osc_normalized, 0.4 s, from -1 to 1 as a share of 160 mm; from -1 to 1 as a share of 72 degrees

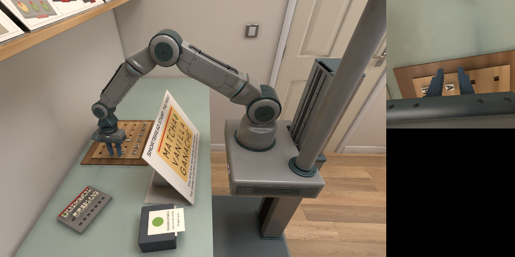R 663 21 63, 2 14 -99, 100 -6 1, 26. Base. Camera 264 620 710, 6 -77 -64, -100 -5 -3

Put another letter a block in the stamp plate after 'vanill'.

[-0.048, -0.217, -0.088, 0.007, 0.002, 0.048, 0.53, 0.000, 0.000, 0.000]
